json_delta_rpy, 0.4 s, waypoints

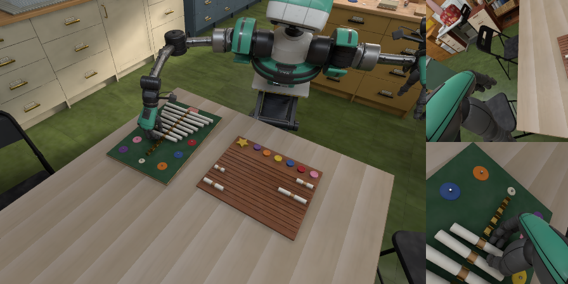R 510 -469 33, -33 10 -94, 92 -20 -34, 18, tips 15 29 125, 24 62 126, 7 62 125, -10 43 56, -22 42 51. L 454 366 318, 0 0 -100, -98 -18 0, 96, tips 15 12 123, 21 -106 124, 4 -106 125, -13 -107 122, -28 -104 102. Base. Camera 1214 -52 760, -69 -17 -70, -26 97 2

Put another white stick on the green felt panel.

{"right": {"position": {"x": 0.2, "y": -0.1, "z": 6.8}, "thumb": {"thumb_x": 0.0, "thumb_y": 1.0, "thumb_z": 0.0}, "index": {"index_x": 0.0, "index_y": 0.6, "index_z": 0.1}, "middle": {"middle_x": 0.0, "middle_y": 1.1, "middle_z": 1.0}, "ring": {"ring_x": 0.0, "ring_y": -2.3, "ring_z": 6.4}, "little": {"little_x": -0.1, "little_y": -2.2, "little_z": 5.2}}, "left": {"position": {"x": 0.0, "y": 0.1, "z": 0.0}}}
